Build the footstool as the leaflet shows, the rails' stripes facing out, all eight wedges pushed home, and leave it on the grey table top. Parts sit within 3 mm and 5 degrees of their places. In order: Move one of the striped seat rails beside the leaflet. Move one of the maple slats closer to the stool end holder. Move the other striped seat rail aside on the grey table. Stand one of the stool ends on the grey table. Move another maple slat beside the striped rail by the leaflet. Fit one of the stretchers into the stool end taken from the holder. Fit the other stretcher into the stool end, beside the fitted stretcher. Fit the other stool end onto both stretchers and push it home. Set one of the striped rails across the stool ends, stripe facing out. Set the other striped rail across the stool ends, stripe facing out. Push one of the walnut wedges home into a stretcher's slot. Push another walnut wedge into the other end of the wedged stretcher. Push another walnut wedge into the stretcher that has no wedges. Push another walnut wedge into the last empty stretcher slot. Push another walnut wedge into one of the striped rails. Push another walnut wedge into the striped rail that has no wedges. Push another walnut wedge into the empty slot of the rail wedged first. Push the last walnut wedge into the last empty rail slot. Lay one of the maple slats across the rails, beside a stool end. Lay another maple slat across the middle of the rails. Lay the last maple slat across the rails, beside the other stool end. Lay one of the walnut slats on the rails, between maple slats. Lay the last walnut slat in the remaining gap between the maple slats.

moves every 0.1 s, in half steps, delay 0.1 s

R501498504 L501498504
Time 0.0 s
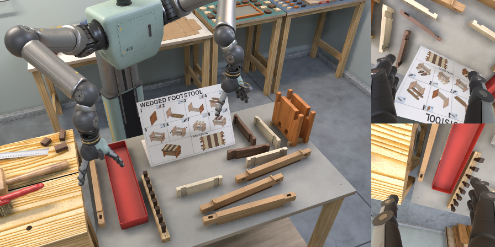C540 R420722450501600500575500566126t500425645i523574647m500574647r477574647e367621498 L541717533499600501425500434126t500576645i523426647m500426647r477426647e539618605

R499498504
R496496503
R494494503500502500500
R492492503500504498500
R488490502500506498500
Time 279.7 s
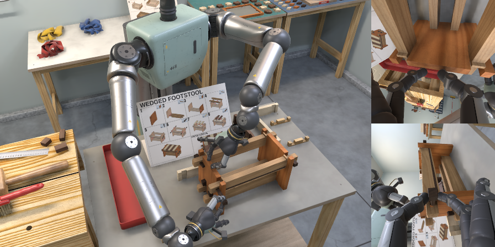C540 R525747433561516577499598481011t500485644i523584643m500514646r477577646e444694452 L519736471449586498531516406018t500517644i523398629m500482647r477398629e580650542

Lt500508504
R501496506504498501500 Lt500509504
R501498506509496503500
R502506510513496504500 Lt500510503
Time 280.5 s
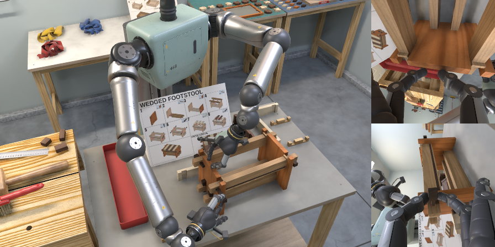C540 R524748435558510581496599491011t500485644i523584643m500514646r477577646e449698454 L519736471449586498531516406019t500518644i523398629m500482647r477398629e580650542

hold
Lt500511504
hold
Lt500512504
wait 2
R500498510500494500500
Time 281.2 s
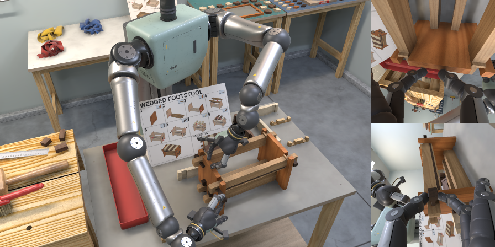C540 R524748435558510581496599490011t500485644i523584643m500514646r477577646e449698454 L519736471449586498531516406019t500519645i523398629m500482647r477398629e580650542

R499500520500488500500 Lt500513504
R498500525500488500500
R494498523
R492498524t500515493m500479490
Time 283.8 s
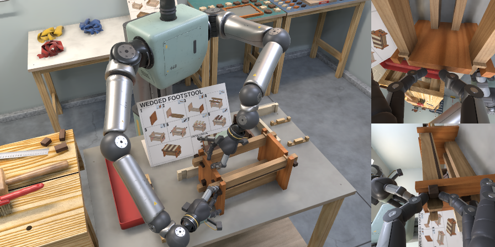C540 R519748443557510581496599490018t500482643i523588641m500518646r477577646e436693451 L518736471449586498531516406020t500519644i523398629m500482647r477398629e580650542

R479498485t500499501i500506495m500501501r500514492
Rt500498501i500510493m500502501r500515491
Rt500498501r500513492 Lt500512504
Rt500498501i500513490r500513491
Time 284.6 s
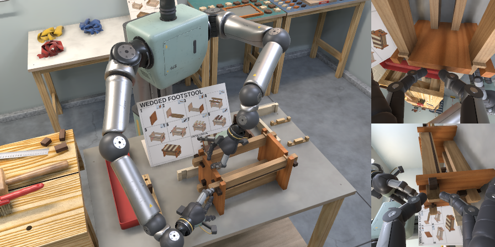C540 R515748440557510581496599490022t500480645i523598633m500519647r477601631e435694452 L518736471449586498531516406020t500519644i523398629m500482647r477398629e580650542

Ri500504496r500503497 L480442513509478503500
L450454532517456505500t500498499
L434480543526442508500t500492497
L436496541530438511500e513540508
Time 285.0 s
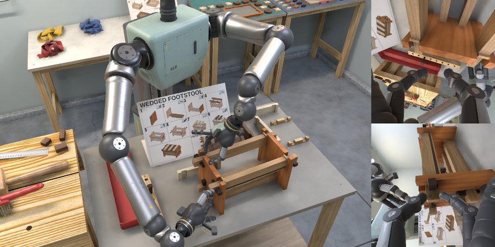C540 R515748440557510581496599491022t500480645i523597634m500519647r477600631e435694451 L513728474448586496546523414030t500529648i523398629m500482647r477398629e583648545

Rr500503498 L440506532530438513500t500494498
R500500502i500504497 L444512527530436513500
L447512523530438513500
L449514522533438515500
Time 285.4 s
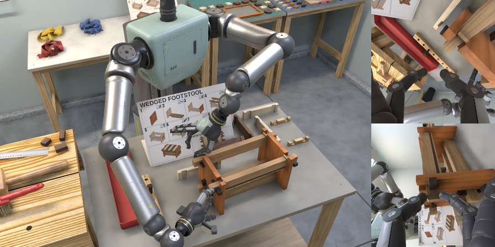C540 R515748440557510581496599491022t500480645i523598633m500519647r477602630e435694451 L498729481445583489578546457022t500521645i523398629m500482647r477398629e586661546

Ri500504496 L449516522533438517500
L450516518533440517500
Ri500504497 L454518515533440517500
Ri500502498 L455520511533440519500
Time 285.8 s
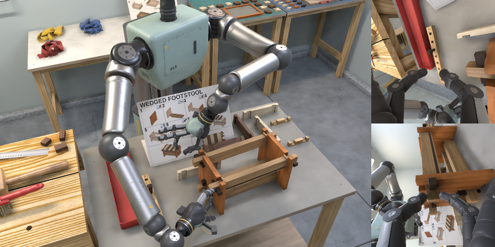C540 R515748440557510581496599491022t500480645i523599632m500519647r477602629e435694451 L489732485442580484581559502022t500521645i523398629m500482647r477398629e585670546

Ri500503497 L455524509534442521500
L455526507534442521500e482552501
L456528503534442523500
L459528498534444523500
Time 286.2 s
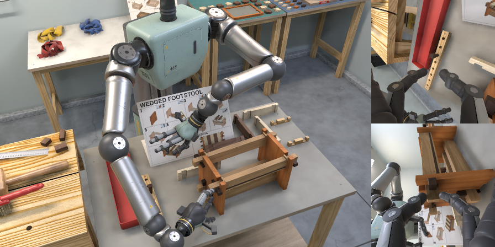C540 R515748440557510581496599491022t500480645i523602630m500519647r477602629e435694451 L479737486439576478560562551022t500521645i523398629m500482647r477398629e582683546

L463534494534444523500
L464536488534446525500
L469540481537446527500
L474544474537446527500
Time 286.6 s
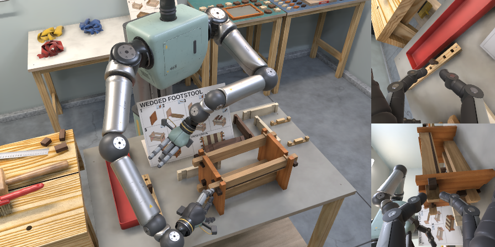C540 R515748440557510581496599491022t500480645i523602629m500519647r477602629e435694451 L470745484437572472521551584022t500521645i523398629m500482647r477398629e575696547

L479550469537446529500
L486554464535448529500
L492556465532454525500e466546515
L498552474523466519500e474534512
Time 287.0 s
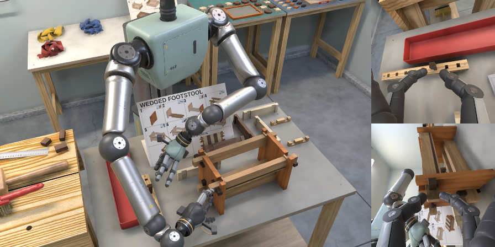C540 R515748440557510581496599491022t500480645i523602629m500519647r477602629e435694451 L465756476435568466476524594022t500521645i523398629m500482647r477398629e567710551

L502540486514478512500e483524511
L501518496
L500502502500498502500
hold
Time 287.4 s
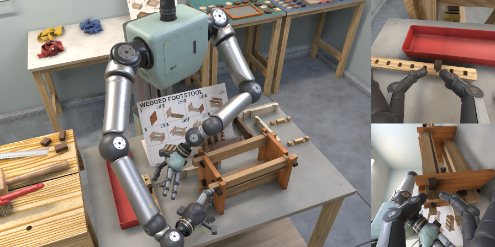C540 R515748440557510581496599491022t500480645i523602629m500519647r477602629e435694451 L465764472435566464458509591022t500521645i523398629m500482647r477398629e563715553

hold
L488516502498502500500
L476534502496502503500
L474534502
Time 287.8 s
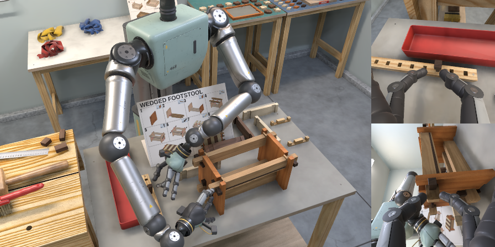C540 R515748440557510581496599491022t500480645i523602629m500519647r477602629e435694451 L464766472434566464459509591022t500521645i523398629m500482647r477398629e562716553

L480522501
L488510500
L492502501t500498500m500503500
L494498501t500495500m500506500
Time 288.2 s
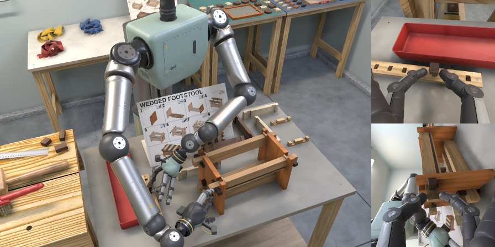C540 R515748440557510581496599491022t500480645i523602629m500519647r477602629e435694452 L459771472433565463459509591022t500521645i523398629m500482647r477398629e558718553

L496500503t500495500m500506500
Lt500495500m500506500
Lt500494498i500500501m500510496
Lt500483492i500503503m500527485r500503502
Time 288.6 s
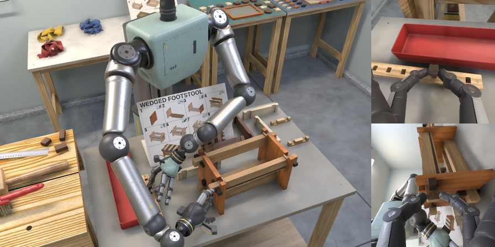C540 R515748440557510581496599491022t500480645i523602629m500519647r477602629e435694451 L458771472433565463459509591014t500517645i523398629m500485648r477398629e558719553

Lt500473485i500506505m500541472r500506505
Lt500470482i500506505m500543468r500506505
Lt500470483i500506505m500543469r500506505
Li500506505r500506505
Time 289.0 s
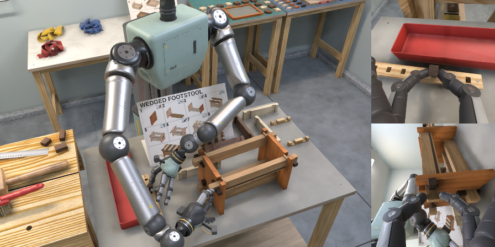C540 R515748440557510581496599491022t500480645i523602629m500519647r477602629e435694452 L458772472433565463459509591010t500515644i523402633m500487646r477402633e558719553

L500498502i500507505r500507505
Li500507505r500507504
Li500507504r500504503
Li500506504r500505503
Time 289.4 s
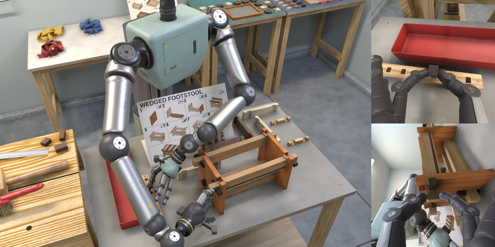C540 R515748440557510581496599491022t500480645i523602629m500519647r477602629e435694452 L458772472433565463459509591010t500515644i523409639m500487646r477411639e557719553

hold
R503494504498500500500t500501500 L500492502i500505502r500502501
R515476496496502501500m500499500e503478491 L503468504i500502501r500502501
R530452487490504502500e503456483 L508440511498500500500
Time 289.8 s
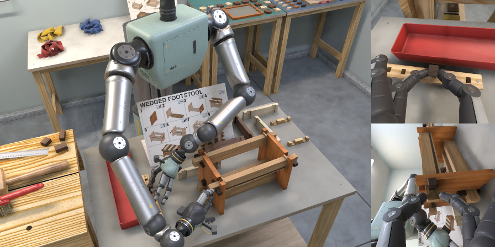C540 R516748440557510581496599490022t500480645i523602629m500519647r477602629e435694451 L458771472433565463459509591010t500515644i523416643m500487646r477415642e558718553

R550432494480508501500 L528428534494500499500i500503501r500502501
R564422510471510496500 L548428557488502498500i500503501r500502501
R567422528464508489500 L559432568483504497500e579488550
R565428542460508488500e500378486 L562440569481508497500i500503501r500502501e577482555
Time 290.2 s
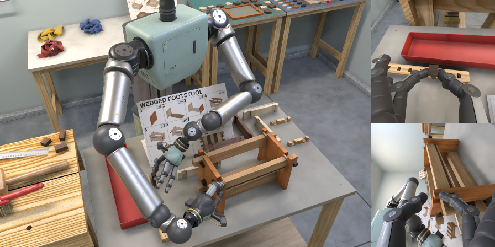C540 R526735438561520576496597477020t500480645i523603629m500518646r477603629e434678446 L464757477434564460459514590010t500515644i523419644m500487646r477417643e567716557

R567438554453508487500e495376495 L565444567477508496500e577482565
R569446566443504487500e493388505 L572440570475510494500
R573454580435500488500e502404510 L579438575470510493500
R572464586432498492500e512428510 L581442574468510491500
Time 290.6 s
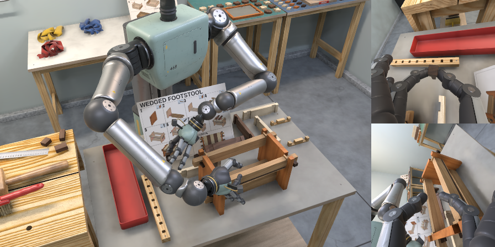C540 R542722449568538563503584445020t500480645i523603629m500518646r477603629e433651445 L479744492434559454465530589010t500515644i523422645m500487646r477418644e585712572

R573474592431494497500e532448509 L586444571466510491500
R573484594431490501500e558458509 L588448569466510491500
R573494594432486503500 L590452569464510491500
R573502594434482506500 L593454566465508493500
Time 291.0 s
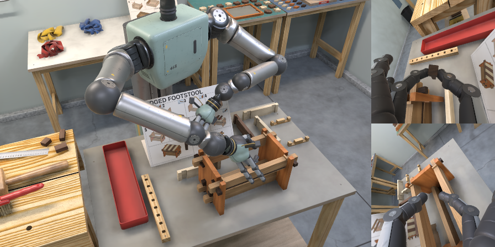C540 R558717467567563540509546412020t500480645i523603629m500518646r477603629e439639447 L498732507434550445474554580010t500515644i523422645m500487646r477418644e600705598

R573510594439482510500 L597458566465506493500
R573520592445482513500 L599460561463504494500
R568528582452482514500 L600466559463502494500
R556536570461484512500 L602474555463500494500
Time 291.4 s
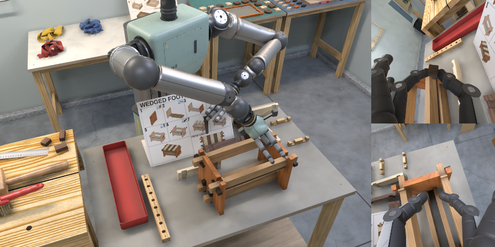C540 R574720487558580515521504402020t500480645i523603629m500518646r477603629e469625458 L519722520434537435480575563010t500515644i523422645m500487646r477418644e604692632

R540540550473490508500e598498572 L605482550463498494500
R525542530483494505500 L608488544465496493500
R510530515490496504500 L609500539465496495500
R501514506 L613514539467494495500
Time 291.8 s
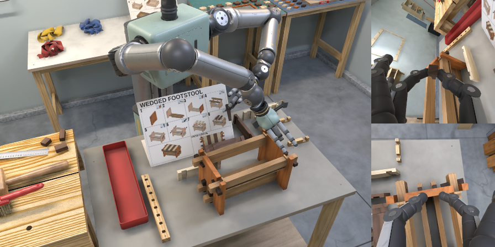C540 R585729498550586501530484406020t500480645i523603629m500518646r477603629e491624472 L543717531436522426484590540010t500515644i523422645m500487646r477418644e599673656

L613534535469490497500
L606550528471488496500
L597570523473488496500
L584586517475488498500
